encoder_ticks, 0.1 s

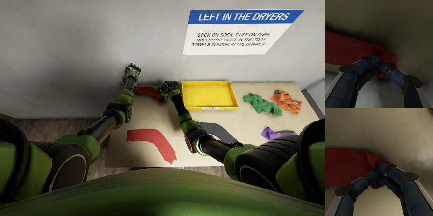R joints -20 17 81 19 -64 144, 589 -9 862, 2 -5 -100, -62 -79 3, 0, tips 0 -6 145, 12 4 147, -12 3 146. L joints -3 37 50 -37 -84 -80, 701 245 862, 12 -7 -99, -1 100 -7, 0, tips 0 7 145, 12 -4 146, -12 -3 147. Torso joints 688. Base. Head 0 63. Camera 99 1 1673, 45 0 -89, 0 -100 0
1818,2236,2969,2264,1324,3686,0,0,-6,145,12,4,147,-12,3,146,2013,2464,2613,1629,1094,1134,0,0,7,145,12,-4,146,-12,-3,147,688,0,0,2048,2048,2765

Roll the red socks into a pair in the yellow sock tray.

1814,2227,3051,2251,1255,3715,0,0,16,132,12,-15,137,-12,-13,137,2012,2432,2737,1633,1022,1075,0,0,-17,132,12,14,137,-12,16,137,688,0,0,2048,2049,2764
